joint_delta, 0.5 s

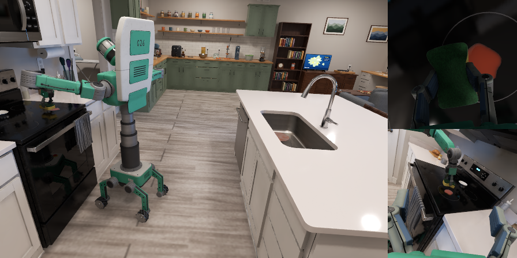R joints 156 91 28 139 -15 -26 91, 357 -216 238, 28 96 -7, 93 -25 26, 116. L joints 113 47 65 110 84 69 65, 550 271 60, 33 2 -94, 2 -100 -1, 42. Torso joints 302. Base. Camera -1087 1481 624, 29 -87 -39, -94 -34 4

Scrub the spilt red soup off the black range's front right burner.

R500499499498505499495500 L449432504457469474542499 B500500500
